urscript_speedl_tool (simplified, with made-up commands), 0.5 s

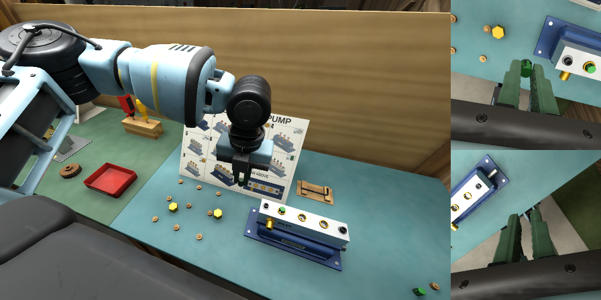R 358 226 78, 1 100 0, 71 0 -70, 13. L 40 340 261, 0 100 1, 96 0 -28, 13. Base. Camera 546, 0 68 73, 100 0 0

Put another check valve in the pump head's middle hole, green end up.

right: speedl(in_tool([0.000, 0.000, 0.000, 0.00, 0.00, 0.00]), a=5)
right: rq_move(224)
left: speedl(in_tool([-0.017, 0.254, 0.040, 0.00, -0.02, 0.07]), a=5)
left: rq_move(255)
set_base([0.000, 0.000, 0.000])
